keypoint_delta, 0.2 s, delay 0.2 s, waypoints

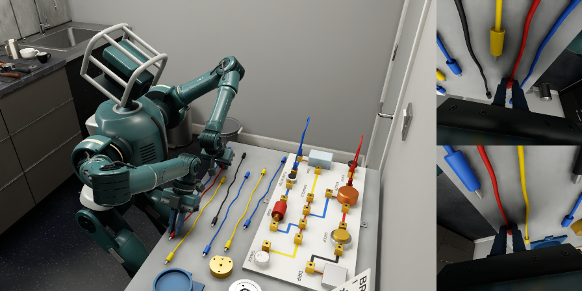R -147 828 806, -22 85 -47, 91 0 -42, 12. L 7 829 1142, 22 85 48, -91 0 41, 12. Base. Camera 844, -1 54 84, 100 2 0

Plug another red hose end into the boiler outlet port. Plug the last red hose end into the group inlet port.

R492467491529515517506512524 L501467514509516468489512481 B500499500
